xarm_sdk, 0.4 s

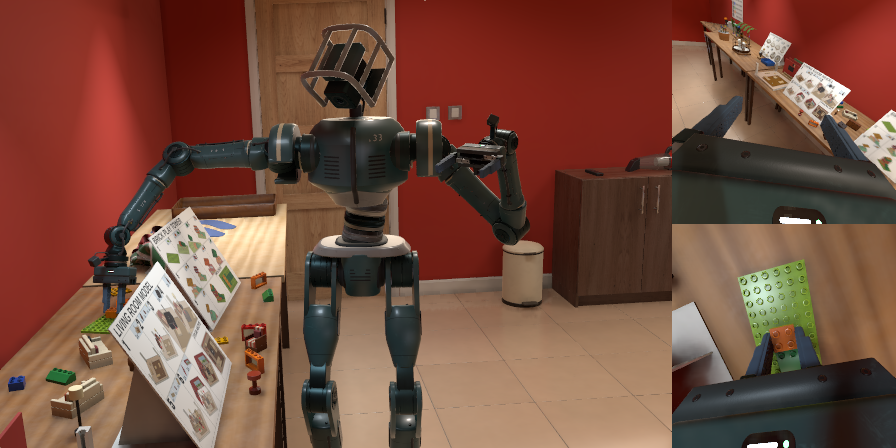R 298 -686 35, 31 -2 -95, -8 -100 0, 30. L 417 281 433, 80 -56 -22, -57 -82 3, 110. Base. Camera 2034 174 672, -97 -12 -22, -11 99 -4
right.set_servo_cartesian([298.0, -685.8, 35.4, 180.0, -18.4, -4.5])
right.set_gripper_position(234)
left.set_servo_cartesian([417.1, 281.3, 433.2, 172.7, -76.9, -27.6])
left.set_gripper_position(850)
base.move(0.0, 0.0, 0.0)

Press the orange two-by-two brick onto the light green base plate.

right.set_servo_cartesian([297.8, -686.2, 25.9, 180.1, -18.1, -4.5])
right.set_gripper_position(0)
left.set_servo_cartesian([417.1, 281.4, 432.8, 172.6, -76.9, -27.6])
base.move(0.0, -0.1, 0.0)
